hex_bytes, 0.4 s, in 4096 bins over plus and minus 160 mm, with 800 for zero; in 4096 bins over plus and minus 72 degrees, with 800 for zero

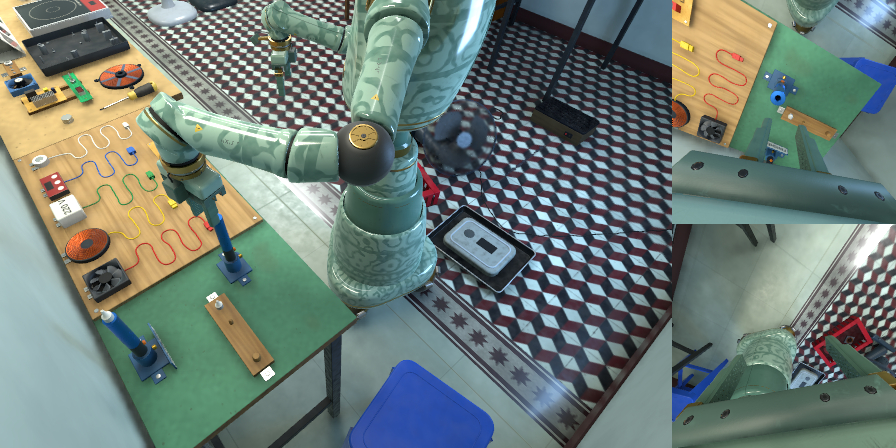R -170 753 1208, 0 100 0, 8 0 100, 110. L -248 587 496, 0 100 0, 80 0 -60, 34. Base. Camera 1625, 0 78 63, 100 0 0

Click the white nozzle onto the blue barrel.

800800800800800800000580964A9D800800800B06800800800
